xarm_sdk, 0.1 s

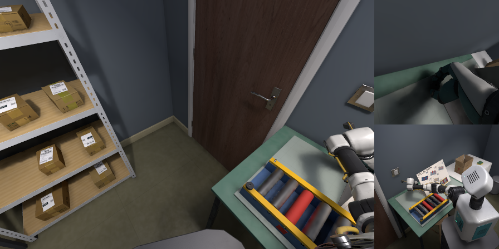R 258 -784 33, 0 0 -100, -45 -90 0, 20, tips 15 30 124, 24 66 125, 7 66 125, -10 40 62, -21 40 55. Base. Camera 71 -24 653, 69 -14 -71, -20 -98 0
arm.set_servo_cartesian([258.2, -784.3, 33.1, -179.8, 0.0, -26.5])
arm.set_gripper_position(181)
arm.move_thumb(15.5, 30.4, 124.0)
arm.move_index(23.7, 65.7, 124.8)
arm.move_middle(6.5, 65.8, 125.0)
arm.move_ring(-9.7, 40.2, 61.7)
arm.move_little(-20.8, 39.9, 55.5)
base.move(0.0, 0.0, 0.0)

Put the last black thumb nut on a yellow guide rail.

arm.set_servo_cartesian([262.8, -775.6, 55.6, -182.5, -1.2, -24.4])
arm.set_gripper_position(49)
arm.move_thumb(16.8, 42.7, 120.5)
arm.move_index(22.7, 59.2, 123.1)
arm.move_middle(6.3, 57.4, 122.2)
arm.move_ring(-9.7, 40.2, 58.6)
arm.move_little(-20.8, 39.9, 53.5)
